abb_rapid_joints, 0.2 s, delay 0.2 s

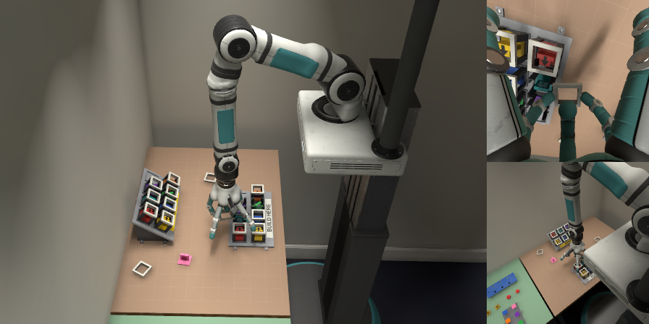R joints -13 57 126 0 -3 52, 390 79 929, 0 0 -100, 78 -62 0, 96, tips 0 -119 127, 111 -36 129, 18 23 148, 12 -17 93, -29 -10 148. Torso joints 961. Base. Camera 361 1300 2219, -1 -76 -65, -100 0 3
MoveAbsJ [-13.2,57.2,125.5,-0.2,-2.8,52.1], vmax, fine, tool0;
g_MoveTo 96.3;
Set_thumb [0.0,-118.6,127.4];
Set_index [111.3,-36.1,129.5];
Set_middle [17.6,23.4,147.5];
Set_ring [12.1,-16.7,92.8];
Set_little [-28.5,-10.1,148.0];
Set_torso [960.6];
Set_base [0.0,0.0,0.0];

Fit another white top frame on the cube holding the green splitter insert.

MoveAbsJ [-3.4,56.4,139.3,0.4,-15.8,54.4], vmax, fine, tool0;
g_MoveTo 81.4;
Set_thumb [0.0,-118.9,127.4];
Set_middle [7.9,15.2,142.7];
Set_ring [12.0,-16.7,92.8];
Set_little [-18.1,-3.7,143.6];
